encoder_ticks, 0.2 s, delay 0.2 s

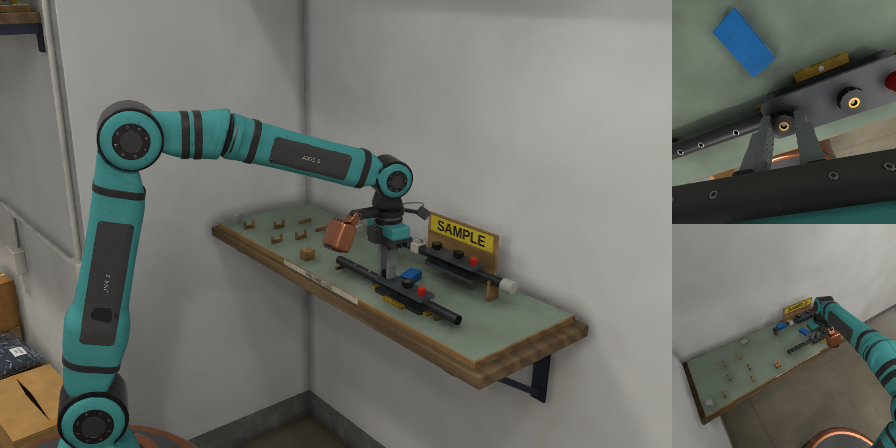R joints 42 8 100 0 72 169, 558 -442 70, 0 0 -100, -51 -86 0, 23. Camera -777 -1100 710, 81 48 -33, 51 -86 0
2521,2137,3187,2047,2865,3974,23

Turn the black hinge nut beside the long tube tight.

2521,2138,3186,2047,2865,3974,38
